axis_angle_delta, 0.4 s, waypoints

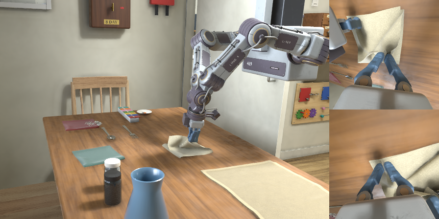R 380 -19 20, 0 0 -100, -8 100 0, 1. L 440 71 65, 0 -26 -97, 27 93 -25, 2. Base. Camera 993 1073 463, -39 -89 -25, -92 39 3

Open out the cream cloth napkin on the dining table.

right position: 0.7 0.3 2.0; rotation: -0.01 -0.39 0.92 6.9; gripper: 0.1
left position: 0.2 0.6 1.4; rotation: 0.65 0.19 0.73 2.9; gripper: 0.5
base: 0.0 0.0 0.0
